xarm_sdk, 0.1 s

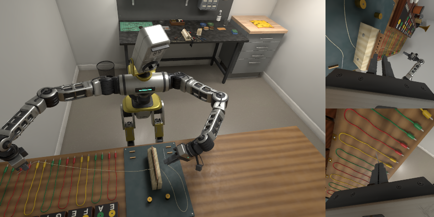R 419 -617 960, 0 0 -100, -74 -67 0, 1. L 530 52 1012, -1 -77 -64, 11 -63 76, 14. Base. Camera 915 -105 1808, -67 19 -72, 20 98 7
right.set_servo_cartesian([419.0, -616.8, 960.3, 180.0, -0.1, -48.1])
right.set_gripper_position(6)
left.set_servo_cartesian([529.5, 51.6, 1011.7, 129.8, 5.5, 3.5])
left.set_gripper_position(107)
base.move(0.0, 0.0, 0.0)

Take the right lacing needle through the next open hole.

right.set_servo_cartesian([429.7, -567.1, 960.8, 180.0, 0.2, -34.9])
right.set_gripper_position(0)
left.set_servo_cartesian([529.9, 49.5, 1006.2, 130.5, 13.8, 10.6])
base.move(-0.1, 0.1, 0.0)
